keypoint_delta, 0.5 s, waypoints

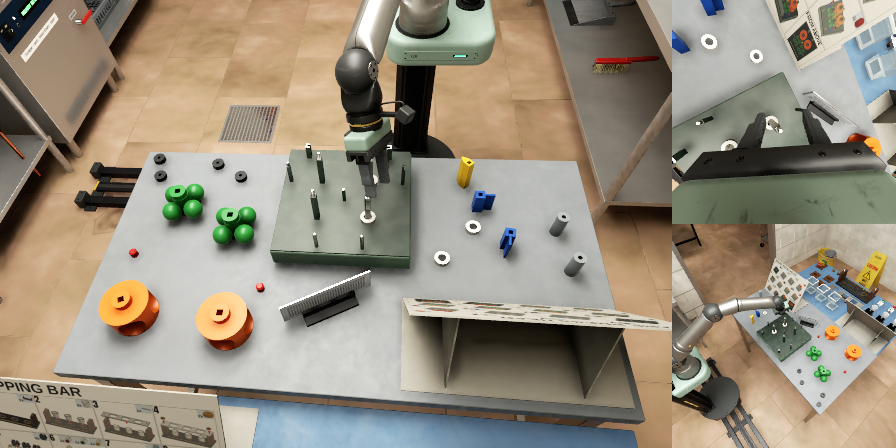R 33 717 592, 15 89 -43, -47 -32 -82, 52. Base. Camera 912, -6 82 57, 100 7 0

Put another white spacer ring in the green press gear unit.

R532497490428511501535493496 B500500500
